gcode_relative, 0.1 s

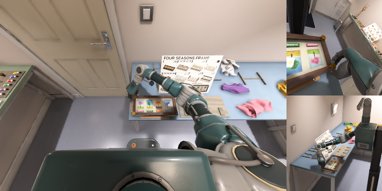R 464 67 836, 1 0 -100, -71 70 -1, 15, tips 15 31 124, 24 59 125, 6 63 125, -10 43 56, -22 41 51. Base. Head 0 62. Camera 119 -2 1495, 47 0 -88, 0 -100 0

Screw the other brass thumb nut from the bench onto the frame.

G91 G1 X-0.5 Y0.7 Z0.0 A-0.3 B0.3 C-10.9 S0.2
M100 (thumb) -0.4 -0.8 0.9
